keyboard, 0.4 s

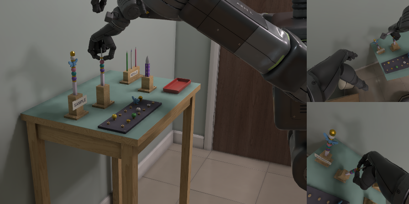R -176 349 1301, 0 100 0, -91 0 42, 3, tips 18 33 106, 19 58 108, 7 44 67, -10 42 59, -22 40 53. L -83 130 1015, 0 100 0, 97 0 -26, 96, tips 15 12 123, 21 -106 124, 4 -106 125, -13 -107 122, -28 -104 102. Camera 507, 0 36 93, 100 -1 0

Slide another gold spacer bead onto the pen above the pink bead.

R> z12 thumb 0 -7 1 index -1 9 0 middle 0 0 4 ring 0 0 3 little 0 -1 3
